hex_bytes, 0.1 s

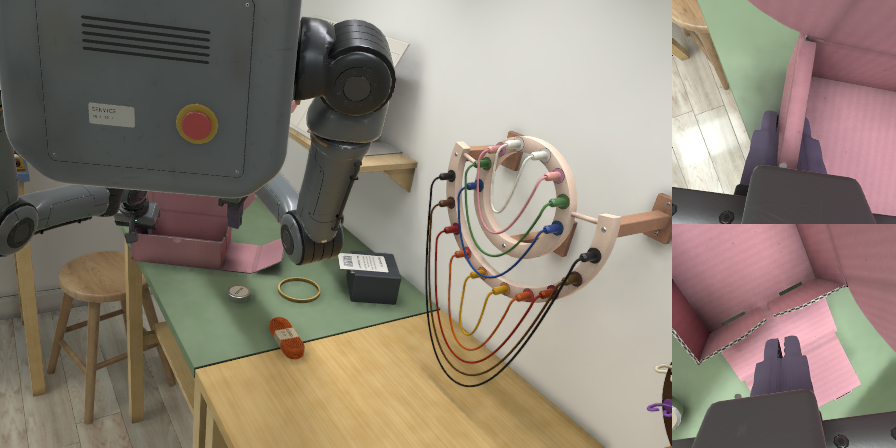R -169 617 1277, -2 97 24, 24 -23 94, 3. L -398 697 1298, 0 85 52, 100 0 0, 13. Base. Camera 722, 6 42 91, 99 -13 0

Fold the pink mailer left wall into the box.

75E84F80B7DD80D96EFEE800800800800800800F54800800800
